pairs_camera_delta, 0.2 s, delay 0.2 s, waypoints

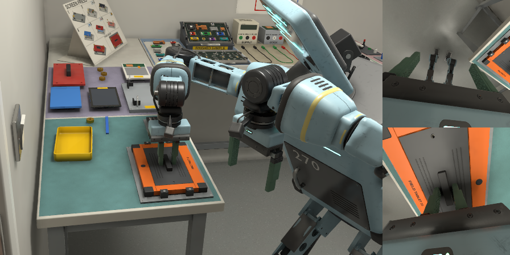R -70 95 1329, -8 90 44, -96 4 -26, 27. L 131 98 1006, -8 89 44, -60 -40 70, 110. Base. Camera 713, 8 -89 -44

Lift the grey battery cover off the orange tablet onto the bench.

R: position x=-5 y=-15 z=-12 grip=-27 | base forward=-1 left=+0 turn_left=+0.0
